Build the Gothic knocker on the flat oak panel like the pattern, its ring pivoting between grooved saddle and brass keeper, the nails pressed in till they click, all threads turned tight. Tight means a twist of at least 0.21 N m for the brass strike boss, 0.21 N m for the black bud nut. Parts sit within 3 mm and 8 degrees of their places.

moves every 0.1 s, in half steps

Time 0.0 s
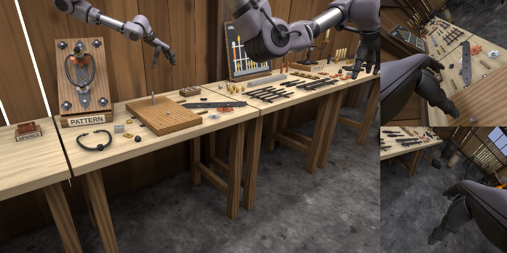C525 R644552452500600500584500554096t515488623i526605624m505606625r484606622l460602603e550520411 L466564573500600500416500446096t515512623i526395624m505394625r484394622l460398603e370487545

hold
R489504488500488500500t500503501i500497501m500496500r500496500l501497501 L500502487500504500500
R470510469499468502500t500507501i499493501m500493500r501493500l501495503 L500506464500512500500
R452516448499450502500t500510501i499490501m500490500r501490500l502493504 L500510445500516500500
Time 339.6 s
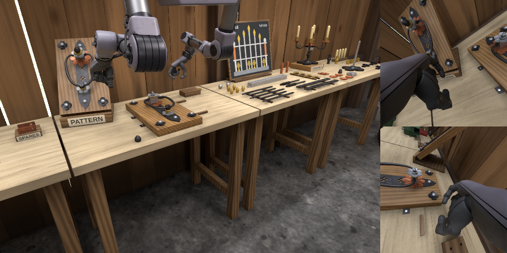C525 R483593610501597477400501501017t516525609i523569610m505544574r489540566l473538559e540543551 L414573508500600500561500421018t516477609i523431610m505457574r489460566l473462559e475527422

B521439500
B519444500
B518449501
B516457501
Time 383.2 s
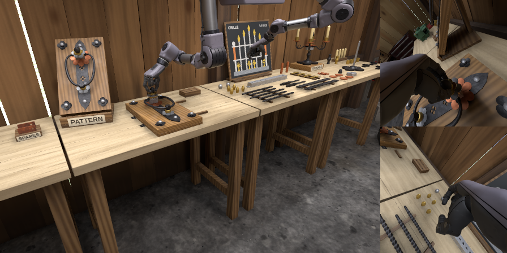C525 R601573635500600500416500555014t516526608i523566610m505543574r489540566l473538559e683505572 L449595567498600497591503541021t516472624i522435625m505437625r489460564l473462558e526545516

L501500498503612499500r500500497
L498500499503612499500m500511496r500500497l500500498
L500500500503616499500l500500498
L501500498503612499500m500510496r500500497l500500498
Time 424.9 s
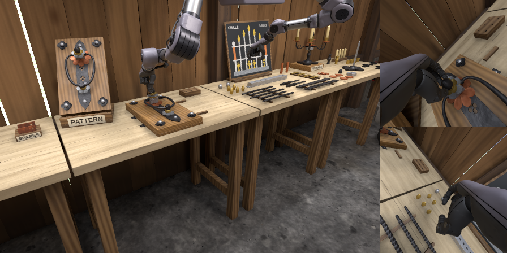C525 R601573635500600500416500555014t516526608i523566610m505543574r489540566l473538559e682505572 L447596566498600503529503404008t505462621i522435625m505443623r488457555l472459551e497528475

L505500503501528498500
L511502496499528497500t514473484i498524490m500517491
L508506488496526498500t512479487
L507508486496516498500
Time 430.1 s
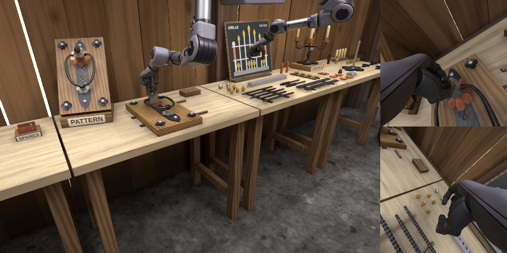C525 R601573635500600500416500555014t516526608i523566610m505543574r489540566l473538559e682505572 L449596567498600502567503426019t515471624i522437625m505437625r489460563l473462557e512534482

L498498499500514500500i499517494r500500497l500500498
L498498499500524500500l500500498
L498500499500528500500t504466485i499518494m500518492r500500497l500500498
L500500500500526500500t503462482i498521492m500520491r500499497l500499498
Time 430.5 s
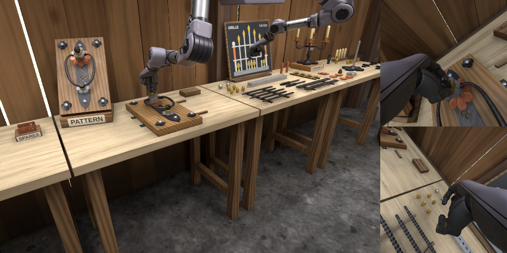C525 R601573635500600500416500555014t516526608i523566610m505543574r489540566l473538559e683505572 L449596567498600502556503417019t518471624i522436625m505437625r489460560l473462555e507532479

L500500500500526500500t503458478i498523490m500522489l500499498
L502500501500524500500t502457477i498524490m500522489r500499497l500499498
L502500501500518500500t501457477r500499498l500499498
L502500501501512498500t499457477
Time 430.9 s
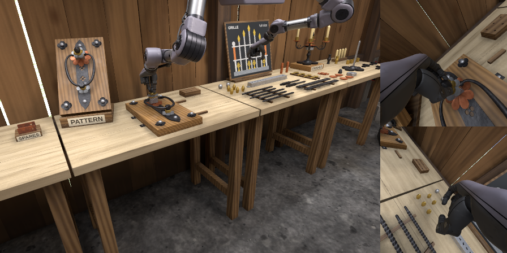C525 R601573635500600500416500555014t516526608i523566610m505543574r489540566l473538559e682505572 L449596567498600502542503409017t521470624i522436625m505438625r488458557l473461552e501530477

L502500501501510498500
L502500501500500500500
hold
hold
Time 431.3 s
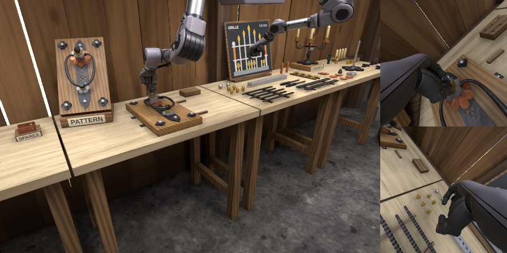C525 R601573635500600500416500555014t516526608i523566610m505543574r489540566l473538559e682505572 L449596567498600503541503409018t520470624i522437625m505438625r488458556l472461552e501530477

Lt497457477r500499499l500499499
hold
Lt499461481i498522491m500520490
Lt498481494i499510497m500510496
Lt501500500i500499500m500501500r500501501l500501501
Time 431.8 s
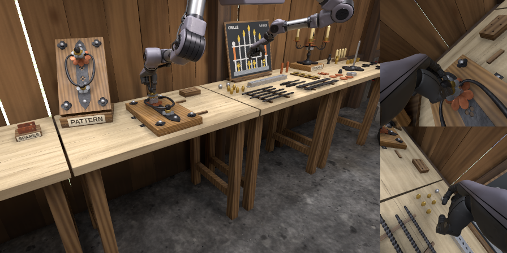C525 R601573635500600500416500555014t516526608i523566610m505543574r489540566l473538559e682505572 L449596567498600503541503409018t520470624i522437625m505438625r488457556l472460551e501530477

Lt501500500m500500499
Lt500500499i500499500m500499500
Lt499500500i500499500
Lt499501500i500498500m500499500
Lt498505500i501494500m500494500r500500501l500500501
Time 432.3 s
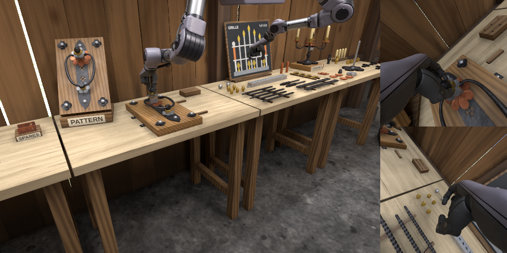C525 R601573635500600500416500555014t516526608i523566610m505543574r489540566l473538559e682505572 L449596567499600503541503409023t521473624i522434625m505435626r488458556l472461552e501529476

Lt496505500m500493499r500501505l500501504
Lt495504500i500497500r500501505l500501505
Lt497501500m500498500r500501506l500501505
L500482500t498503500i500497500m500497500r500501505l500501504
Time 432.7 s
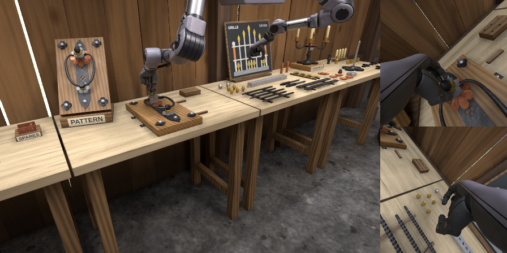C525 R601573635500600500416500555014t516526608i523566610m505543574r489540566l473538559e682505572 L449596567499600503541503409033t516478624i523429625m505429625r489459562l473462556e501529476

L500458500t499506500i501493500m500494500r500501504
L499438502t499509500i501491500m500491500
L502428505r500500501l500500501
L510416516
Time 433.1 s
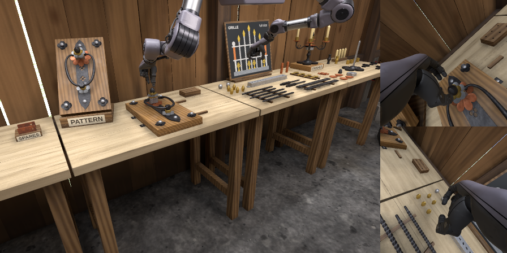C525 R601573635500600500416500555014t516526608i523566610m505543574r489540566l473538559e683505572 L449586567498600502541503409047t515484624i523422626m505422625r489460565l473462559e494524471

L518408531498500499500
L526410546496500498500
L532418556
L531442551496500498500
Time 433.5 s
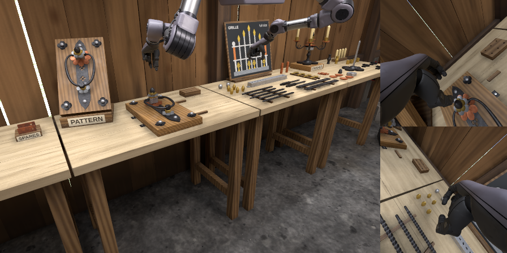C525 R601573635500600500416500555014t516526608i523566610m505543574r489540566l473538559e682505572 L453567574499600501541501409052t515487624i523420625m505420625r489460566l473462559e494529478

L523470540
L513490524
hold
L500502500
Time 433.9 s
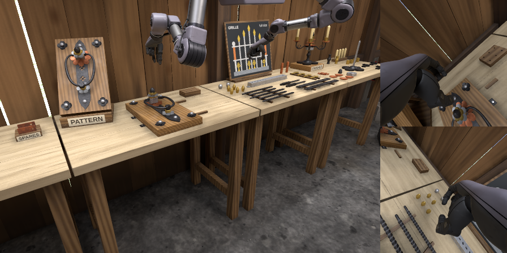C525 R601573635500600500416500555014t516526608i523566610m505543574r489540566l473538559e682505572 L458561582499600500541500409052t515487624i523420625m505420625r489460566l473462559e502538491

hold
L502500501501500498500
hold
hold
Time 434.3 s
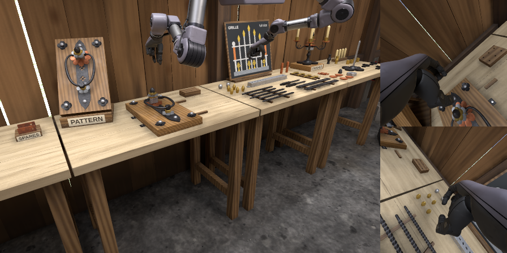C525 R601573635500600500416500555014t516526608i523566610m505543574r489540566l473538559e682505572 L458561582500600500541500409052t515487624i523420625m505420625r489460566l473462559e502538491

hold
hold
hold
hold
